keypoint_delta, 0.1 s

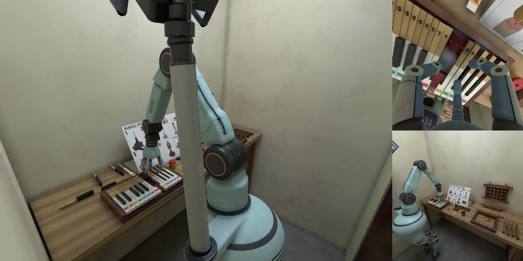R -229 563 845, -9 100 1, 66 5 75, 49, tips 0 -33 147, 29 16 146, -28 16 147. Base. Camera 649, 0 37 93, 100 -1 0

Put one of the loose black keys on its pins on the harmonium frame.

R467490497502499497495501491t500500500i500500500m500500500
